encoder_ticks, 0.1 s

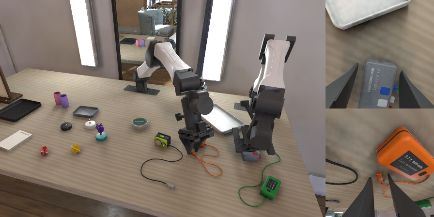R joints 43 55 50 49 89 -5, 468 78 14, 31 32 -90, -74 67 -2, 29. L joints 3 33 89 73 85 17, 361 258 24, -25 -7 -97, -26 97 -1, 75. Camera 1085 175 560, -81 -28 -52, -33 94 1
2535,2670,2621,2603,3057,1992,29,2079,2422,3059,2873,3017,2240,75

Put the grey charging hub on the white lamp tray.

2534,2665,2630,2596,3055,1992,29,2079,2423,3064,2861,3017,2240,75
